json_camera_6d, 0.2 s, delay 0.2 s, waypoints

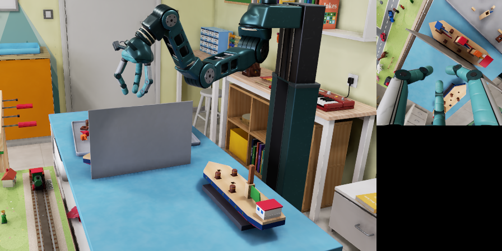R -169 -108 1247, -17 94 31, 89 1 46, 31, tips 0 -24 152, 21 12 152, -21 12 152. Base. Camera 624, 3 -94 -34
{"arm": {"position": [-0.169, -0.108, 1.247], "rotation": [-0.434, -0.350, 0.830, 0.885, 0.006, 0.465], "gripper": 0.031, "thumb": [0.000, -0.024, 0.152], "index": [0.021, 0.012, 0.152], "middle": [-0.021, 0.012, 0.152]}, "base": [0.000, 0.000, 0.000]}

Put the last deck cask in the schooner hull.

{"arm": {"position": [-0.239, -0.125, 1.320], "rotation": [-0.362, -0.349, 0.864, 0.914, 0.047, 0.402], "gripper": 0.031, "thumb": [0.000, -0.023, 0.152], "index": [0.021, 0.012, 0.152], "middle": [-0.021, 0.012, 0.152]}, "base": [0.000, 0.000, 0.000]}
